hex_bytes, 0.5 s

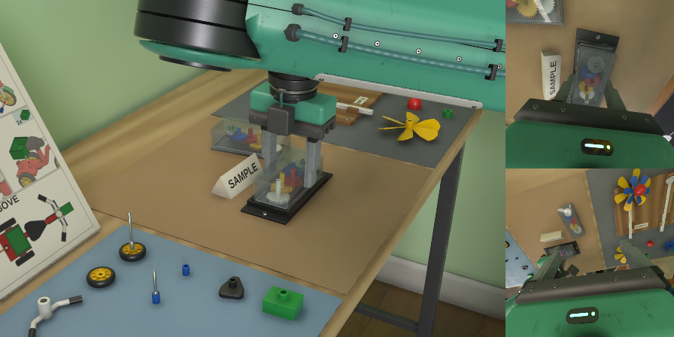R 50 264 1055, 0 100 0, 55 0 83, 110. L 57 468 869, 0 100 0, 87 0 -49, 53. Camera 503, 0 47 88, 100 -1 0

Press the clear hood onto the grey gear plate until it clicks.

7F77FD7FB8008008000007FE7F98C0800800800924
